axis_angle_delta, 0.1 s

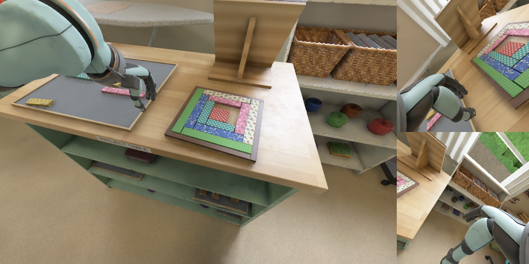R 405 -334 985, -1 10 -99, 82 -56 -7, 81, tips 13 -10 103, 18 89 104, 3 90 105. L 622 127 850, 1 -1 -100, -97 26 -1, 31, tips 12 -17 105, 18 -60 106, 3 -61 106. Base. Camera 326 -1 1089, 64 0 -77, 0 -100 0

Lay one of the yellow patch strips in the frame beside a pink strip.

right position: 0.0 0.0 0.0; rotation: -0.97 0.09 -0.23 0.1
left position: 1.1 5.7 0.1; rotation: 0.33 0.04 0.94 1.6; gripper: 3.1; thumb: 0.0 0.1 0.0; index: 0.0 0.0 0.0; middle: 0.0 0.0 0.0
